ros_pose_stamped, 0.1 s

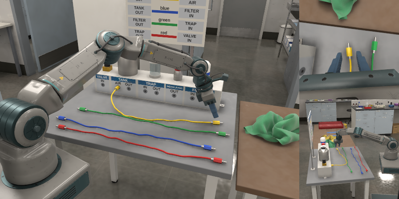R 705 -327 902, 19 -37 -91, -89 -46 -1, 36. Base. Camera -238 -601 1450, 75 48 -46, 54 -84 1
pose: {position: {x: 0.7055, y: -0.3271, z: 0.9015}, orientation: {x: 0.834, y: -0.510, z: 0.183, w: 0.109}}
gripper: {position: 0.0364}
base: {forward: 0.0000, left: 0.0000, turn_left: 0.000}

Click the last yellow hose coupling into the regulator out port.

pose: {position: {x: 0.7063, y: -0.3283, z: 0.8954}, orientation: {x: 0.834, y: -0.510, z: 0.183, w: 0.108}}
